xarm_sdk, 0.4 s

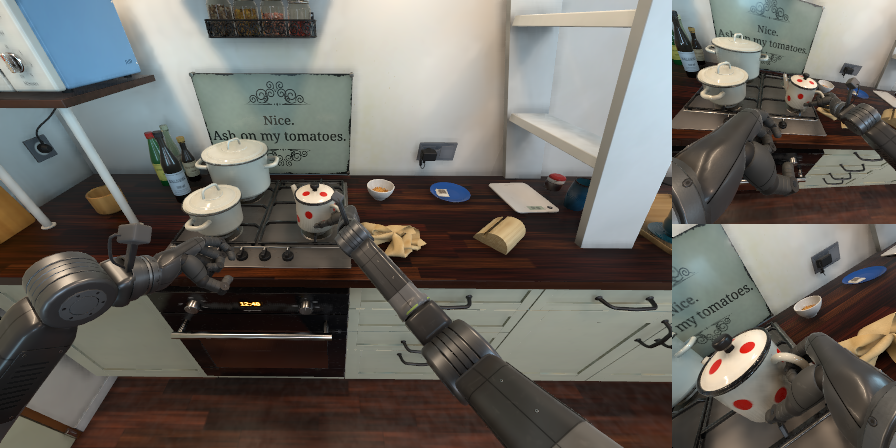R 719 22 89, 59 65 -47, 74 -67 0, 26, tips 10 -8 123, 19 31 78, 6 33 89, -13 78 122, -31 82 111. L 410 197 187, 16 -72 -68, -98 -21 -1, 26, tips 16 -19 106, 16 -76 107, 6 -43 74, -10 -40 66, -21 -39 59. Base. Head 0 38. Camera 80 2 561, 79 0 -62, 0 -100 0
right.set_servo_cartesian([719.3, 22.4, 89.3, 179.9, -61.8, 48.1])
right.set_gripper_position(227)
right.move_thumb(9.8, -8.2, 123.2)
right.move_index(18.9, 31.5, 78.1)
right.move_middle(5.6, 33.3, 89.2)
right.move_ring(-13.2, 78.2, 121.8)
right.move_little(-30.9, 81.9, 111.4)
left.set_servo_cartesian([409.9, 197.1, 186.9, -179.5, -47.5, -78.2])
left.set_gripper_position(229)
left.move_thumb(16.0, -18.7, 106.3)
left.move_index(16.2, -75.9, 107.4)
left.move_middle(5.9, -43.1, 74.0)
left.move_ring(-9.8, -40.4, 65.7)
left.move_little(-21.5, -39.1, 59.3)
base.move(0.0, 0.0, 0.0)
head.move(0.1, 38.0)

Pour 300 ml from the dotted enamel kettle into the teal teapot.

right.set_gripper_position(122)
right.move_thumb(11.8, 4.7, 124.2)
right.move_index(19.9, 34.3, 72.7)
right.move_middle(5.6, 33.4, 89.1)
right.move_ring(-12.3, 64.9, 121.8)
right.move_little(-33.6, 78.4, 112.3)
left.set_servo_cartesian([409.9, 197.0, 186.9, -179.6, -47.5, -78.2])
left.set_gripper_position(226)
left.move_thumb(15.9, -18.6, 106.3)
left.move_index(16.0, -76.3, 107.8)
left.move_middle(5.9, -43.1, 74.1)
left.move_ring(-9.8, -40.4, 64.9)
left.move_little(-21.3, -39.1, 59.4)
